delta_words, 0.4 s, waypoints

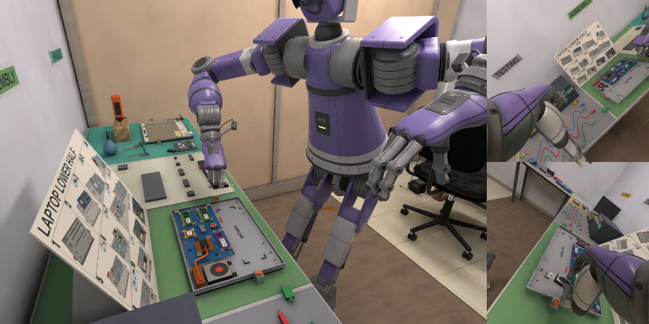R -76 452 788, -1 100 0, 20 0 -98, 4, tips 18 32 107, 18 58 108, 6 45 63, -10 43 56. L 246 212 381, 0 100 0, 98 0 19, 96, tips 15 12 123, 21 -106 124, 4 -106 125, -13 -107 122. Base. Camera 528, 0 43 90, 100 1 0

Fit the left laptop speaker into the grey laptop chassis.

R right 50 up 2 near 56 ccw 27 close 4t499503497i501494497m500499501r500499501 L right 0 B500500500
